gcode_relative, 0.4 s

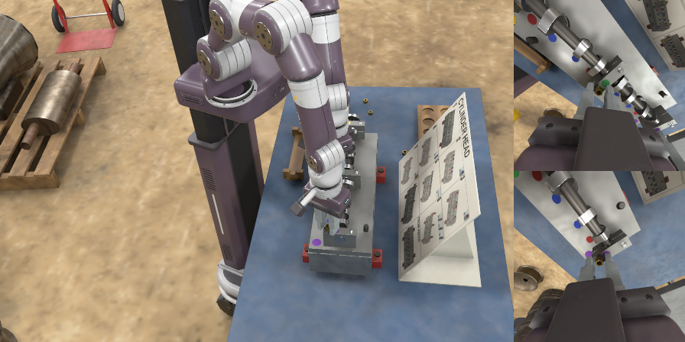R 381 -329 189, 0 0 -100, 100 -10 0, 22. L 315 -147 188, 0 1 -100, 81 -59 0, 22. Base. Camera 768 -1077 1196, -43 58 -69, 86 50 -12

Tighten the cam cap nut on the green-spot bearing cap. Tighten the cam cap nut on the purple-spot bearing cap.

T1 G91 G1 X-0.1 Y0.1 Z-0.4 A-0.1 B0.1 C44.8 S22.2
T2 G91 G1 X-0.2 Y0.3 Z-0.7 A-0.5 B-0.4 C44.7 S22.2
